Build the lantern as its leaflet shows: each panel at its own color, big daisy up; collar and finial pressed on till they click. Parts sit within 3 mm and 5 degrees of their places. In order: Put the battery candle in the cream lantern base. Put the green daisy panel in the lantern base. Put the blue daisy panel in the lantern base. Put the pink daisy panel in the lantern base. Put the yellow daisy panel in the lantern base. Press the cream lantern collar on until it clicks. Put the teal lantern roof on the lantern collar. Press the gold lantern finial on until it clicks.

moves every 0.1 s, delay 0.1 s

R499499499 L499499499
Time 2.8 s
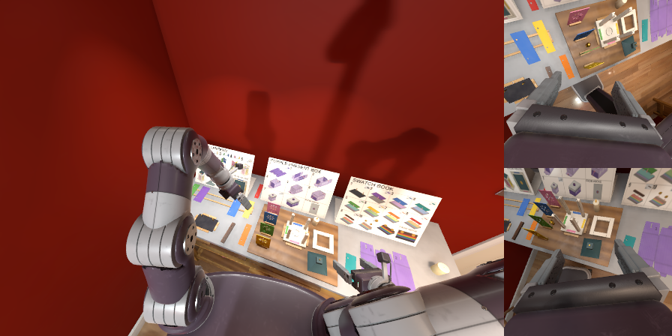C545 R589670298491573568600505509094e586559256 L491657355541591497560471426094e463550313

B499498503
B495494512
B489489525
B484483538
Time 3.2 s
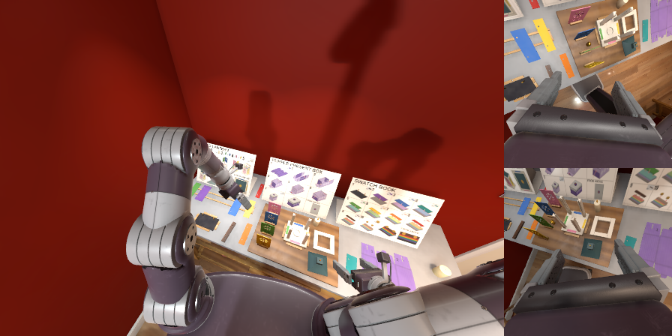C545 R589670297491573568600505509094e586559255 L491658354541591497560470426094e464550313

B479477549
B475472559
B472468568
B471465575
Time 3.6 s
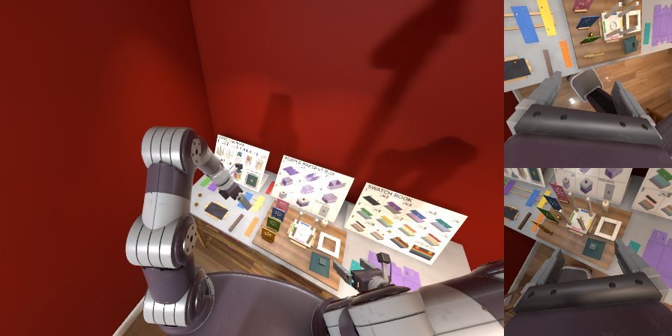C545 R589670298491573568600505509094e586559256 L491657354542591497560470426094e464550316

B469463578
R501500500 L501500500 B468461580
B468462580
B469463578
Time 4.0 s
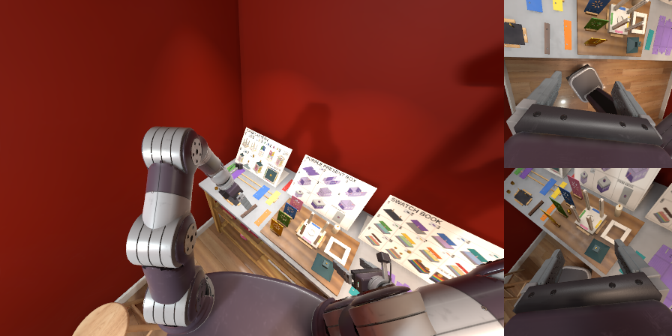C544 R589670298491573568600505509094e586559256 L491657355542591497560470426094e463550313

B471466572
B474469565
B477473557
B481478547
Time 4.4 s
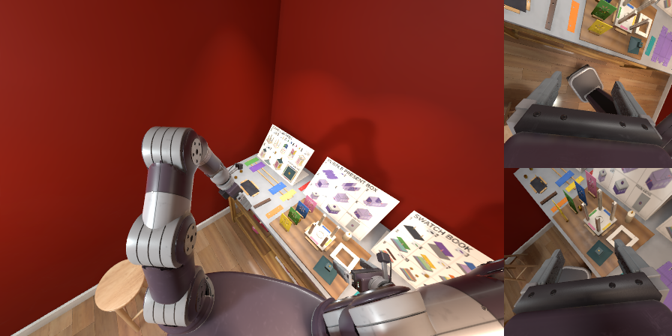C544 R589670298490573568600505509094e585559257 L491657355541591498560471426094e463550317

B485484535
B490490522
B496496510
hold
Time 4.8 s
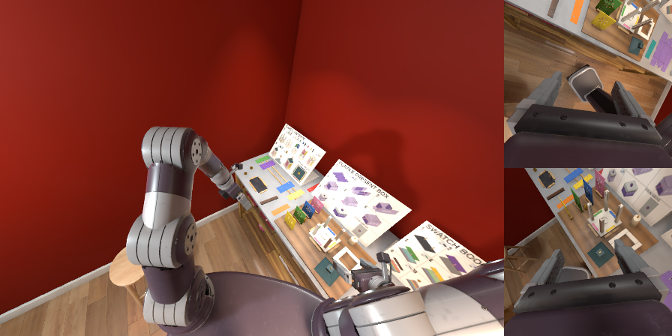C544 R588670298490573568599505509094e585559257 L491657355541591498560471426094e463550315

hold
hold
hold
hold
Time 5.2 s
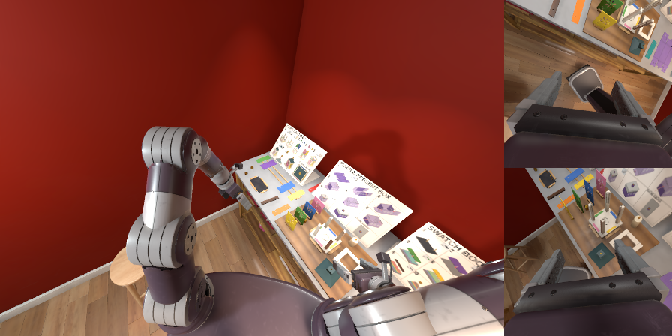C545 R589670298491573568600505509094e586559256 L491657354541591497560470426094e463550313

hold
hold
hold
R503498504498499499500
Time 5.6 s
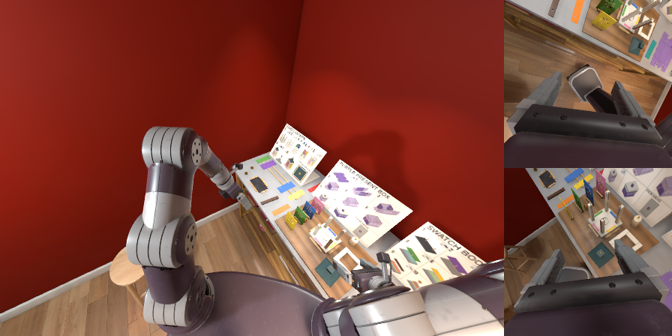C544 R589670298491573568600505509094e586559256 L491657355541591497560471426094e463550313

R509498508496499499493e505494511 Le500500499
R518508515494498499500e514501520
R524520522493497498494
R529527526492497497500
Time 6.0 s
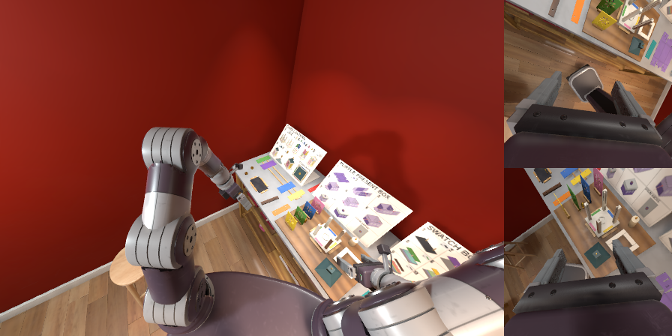C544 R594672303490577562599504511081e589559261 L491657355541591497560471426094e464550313

R531528528491497497494
R530528527491497497500
R530528527491497496494
R531528527490498496500
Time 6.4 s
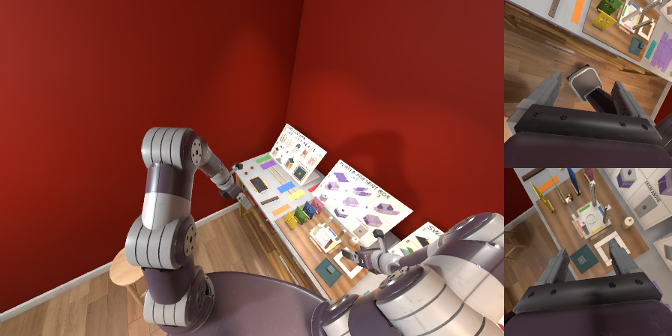C545 R608686316490586550599502516069e598570277 L491657354541591497560471426094e463550313

R532528527490498496494
R532528528491497496500
R532528527491497496494
R532528527491497496500
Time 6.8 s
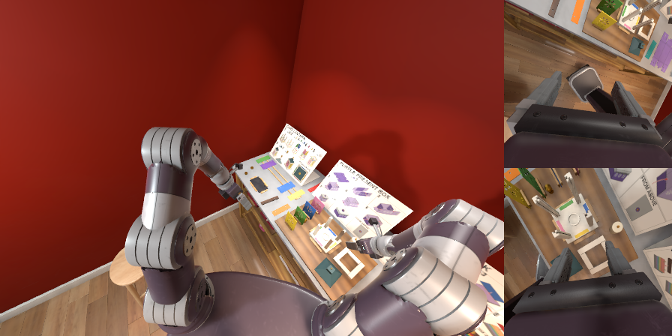C545 R619697326491592538598501520057e604578287 L491657354541591497560471426094e463550313

R531528527491497496495
R530526526492497497500
R528524524492498497500
R520519517494499497500
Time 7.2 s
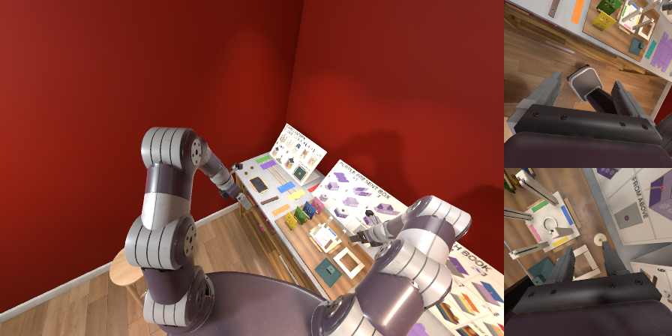C545 R633711338492597524597501525052e611595300 L491657354541591497560471426094e463550312

R511514509496499497500
R505508503
R501503501500500499497
R500500499500500499497
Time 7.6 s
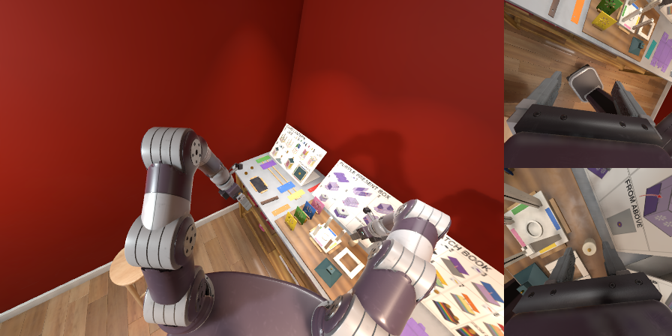C545 R636715341494598520597501526049e611601303 L491657354541591497560471426094e463550312

hold
hold
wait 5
R498498498
hold
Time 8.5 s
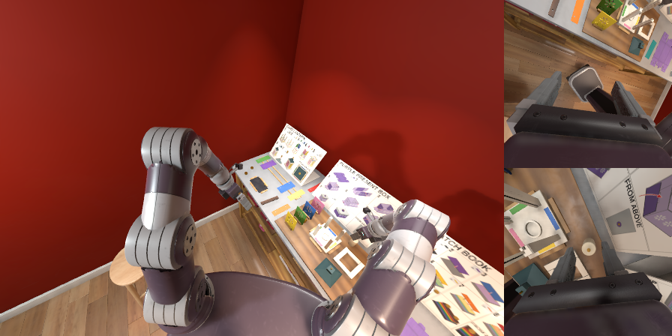C545 R636715341495598520596500526049e611601303 L491657354541591497560471426094e463550312

hold
hold
R499508497
R499517496500500500497
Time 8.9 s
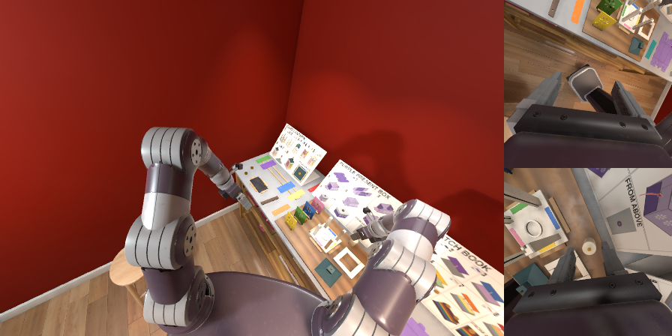C545 R636716340495598520596500526049e611602303 L491657354541591497560471426094e463550312

R499524496
R499524498
R499518499
R499510499
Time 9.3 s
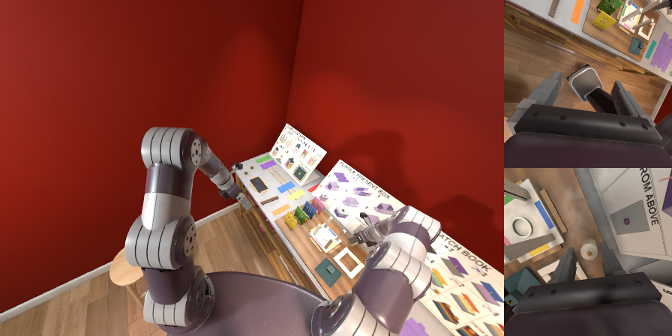C545 R636725339494598519596501526046e612609303 L491657354541591497560471426094e463550312

R499503499
R499500499
hold
R499499500501500500460
R499499500501500500460
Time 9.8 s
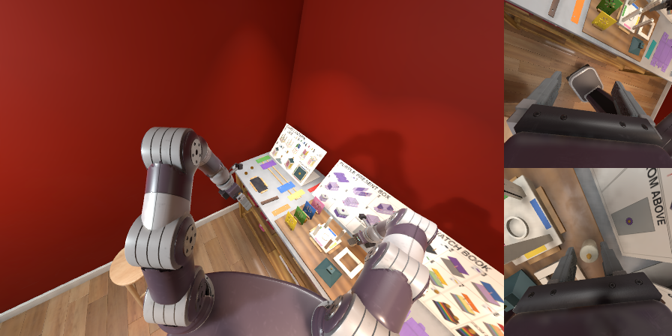C545 R636727339495598520596500526045e612612303 L491657354541591497560471426094e463550312

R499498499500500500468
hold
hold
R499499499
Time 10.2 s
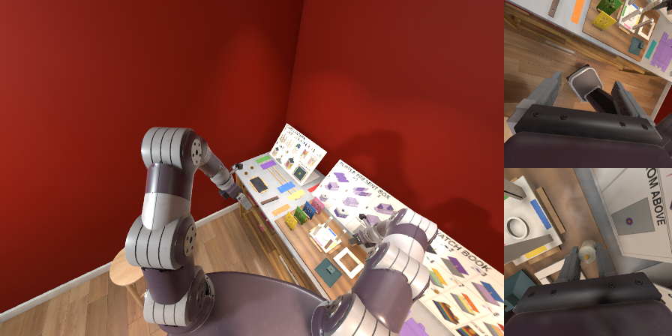C545 R636727339494598520596500526031e612612303 L491657354541591497560471426094e463550312

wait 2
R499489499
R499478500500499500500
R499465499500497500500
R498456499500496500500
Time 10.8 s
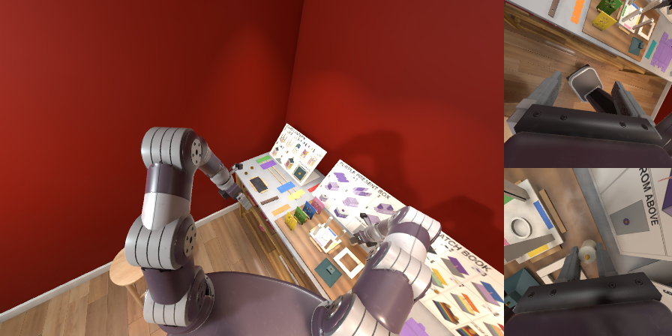C545 R636723339495598520596500527031e612608302 L491657354541591497560471426094e463550312

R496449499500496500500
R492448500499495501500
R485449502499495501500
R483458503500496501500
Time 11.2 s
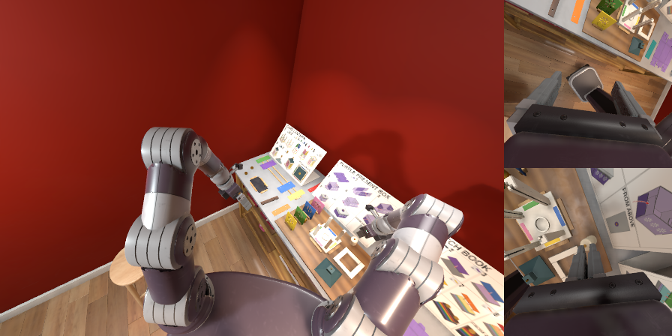C545 R635701340494598520594499533000e608586301 L491657354541591497560471426094e463550313

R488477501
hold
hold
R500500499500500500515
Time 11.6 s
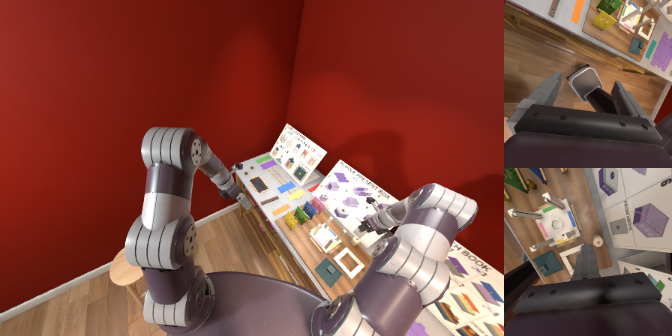C545 R631693340493598520593500536000e606581300 L491657354541591497560470426094e463550313

R502500498500501500500
R505504498500502500536
R509518498500503500500
R510533497500504500510
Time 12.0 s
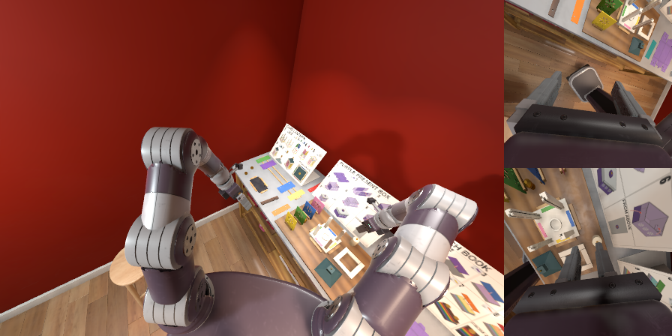C545 R632694340493598520594500534039e606582300 L491657354541591497560471426094e463550312

R509540497500505500500
R507538498500505499500
R503530498500504499500
R500521498
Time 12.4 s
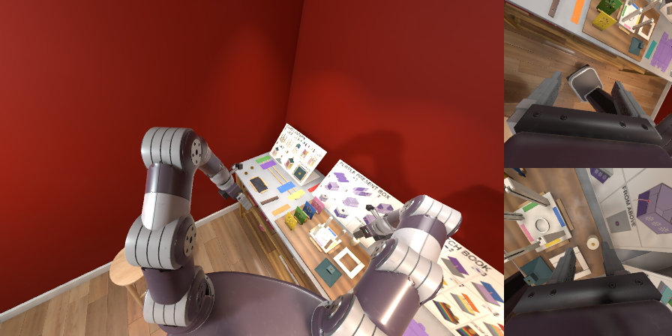C545 R636711339494598519596501528049e611598302 L491657354541591497560471426094e463550312

R499511499501501499500
R499504500
hold
hold
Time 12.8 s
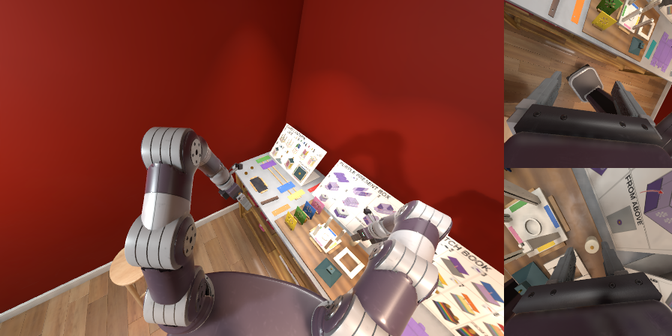C545 R636716340495598520596500527049e611601302 L491657354541591497560471426094e463550312

hold
R502508500500501500503
R505517501
R504525500500501500495
R502525500500500500494
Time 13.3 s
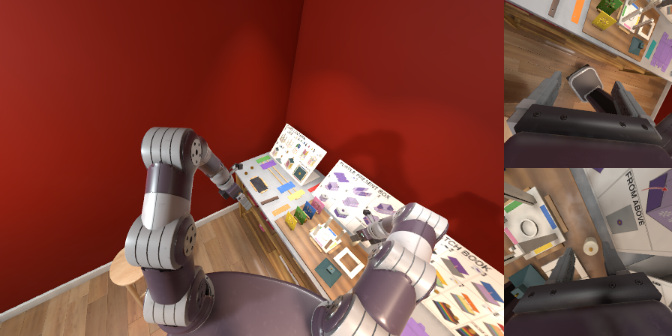C545 R638720340495598520597500526050e612608302 L491657354541591497560471426094e463550312

R500519499
R499511499
R499504499
hold
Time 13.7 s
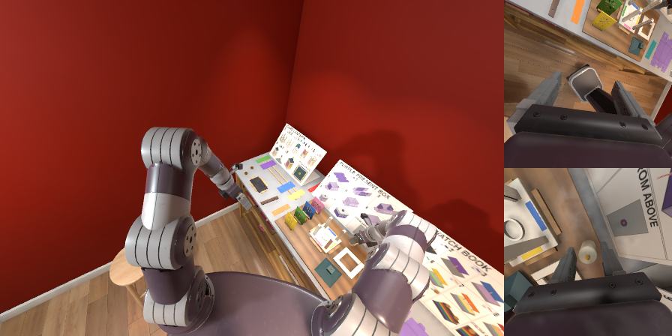C545 R638728340494598520597501526046e612614302 L491657354541591497560471426094e463550312

hold
R499499499501500500460
R499499499501500500460
R499499499500500500462
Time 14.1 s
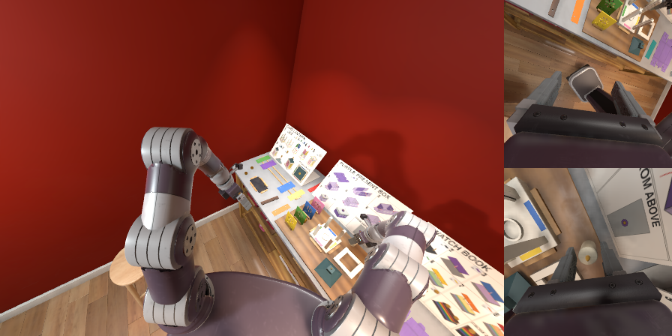C545 R638728340494598520597500526038e612614302 L491657354541591497560471426094e463550312

hold
hold
hold
R499489499
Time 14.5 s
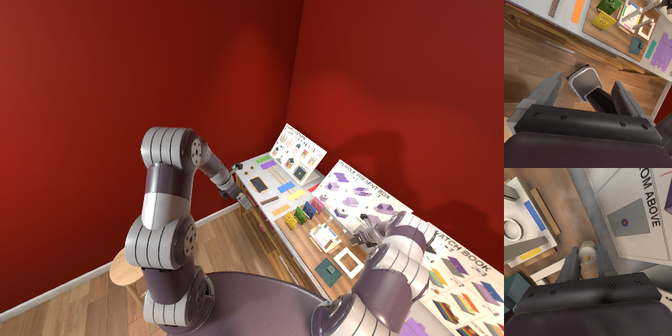C545 R638728340494598520597500526030e612614302 L491657354541591497560471426094e463550312

R499478499500499499500
R499464500500497499500
R498455500500496500500
R496448500500495501500
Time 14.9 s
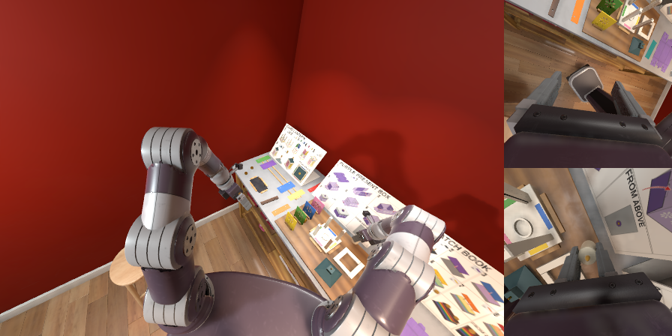C545 R638718340495598520596499528030e612606302 L491657354541591497560471426094e463550312

R493447500499495501500
R485448501499495501500
R476452504500495500500
R464461506500495501500
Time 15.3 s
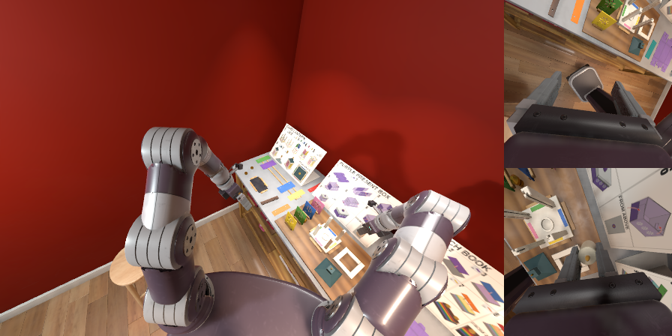C545 R633695341494598520594499535030e606583300 L491657354541591497560471426094e463550313

R455471508499495501500
R450483509499495501500
R448496510500495501500
R452513509500495501500
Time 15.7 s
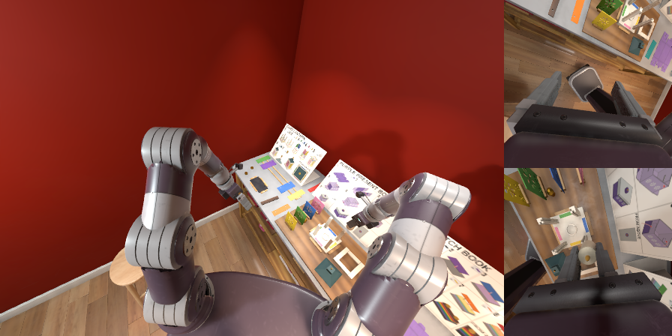C545 R614688345492598519591500542030e596573304 L491657354541591497560470426094e463550312

R460528507500495501500
R473541504500496500500
R484548502501496500500
R493548500501496500500
